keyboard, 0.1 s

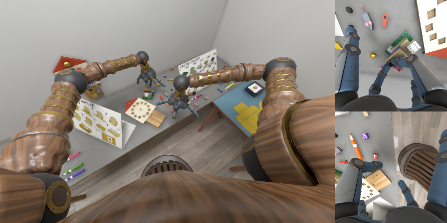R 67 699 399, 0 100 0, -34 0 -94, 71, tips 0 -45 179, 146 0 158, 0 45 179, -146 0 157. L -152 742 694, 4 99 12, -16 13 -98, 10, tips 0 14 177, 123 0 175, 0 -16 178, -116 0 177. Base. Camera 858, 0 87 49, 100 0 0

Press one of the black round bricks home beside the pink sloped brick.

L> r2 x10
